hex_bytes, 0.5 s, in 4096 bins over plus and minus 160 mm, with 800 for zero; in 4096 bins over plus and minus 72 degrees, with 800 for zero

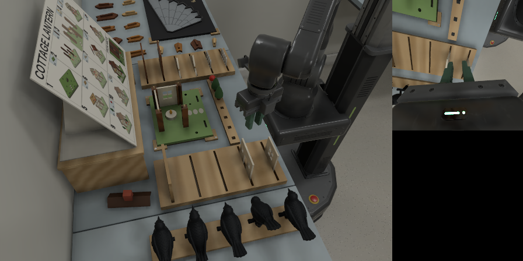R 147 621 535, -1 100 1, 87 0 50, 20. Base. Camera 763, -1 77 63, 100 2 0

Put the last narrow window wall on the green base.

50E9669388048029AED09800800800
